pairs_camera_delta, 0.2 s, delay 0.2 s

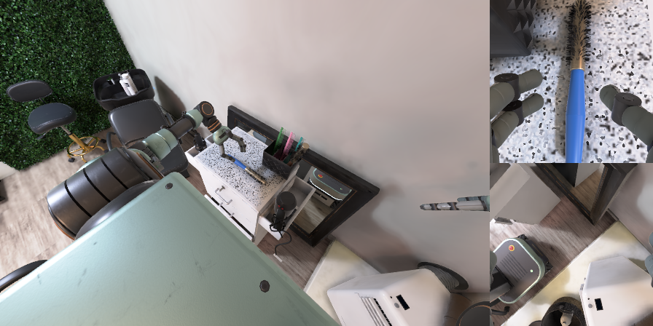R 591 124 500, -18 27 94, 98 -2 20, 126, tips 0 -75 146, 12 74 147, -12 74 147. L -34 -40 791, 58 71 39, -65 70 -31, 49, tips 0 33 145, 12 -33 147, -12 -32 147. Camera 699, 0 -60 -80

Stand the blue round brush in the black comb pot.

R: position x=+0 y=+0 z=+0 rotation rx=+0.1 ry=+0.0 rz=+0.0 | L: position x=+6 y=+21 z=+19 rotation rx=-0.1 ry=+0.3 rz=+0.4 grip=-15 thumb thumb_x=+0 thumb_y=-8 thumb_z=-1 index index_x=+0 index_y=+8 index_z=-1 middle middle_x=+0 middle_y=+8 middle_z=-1
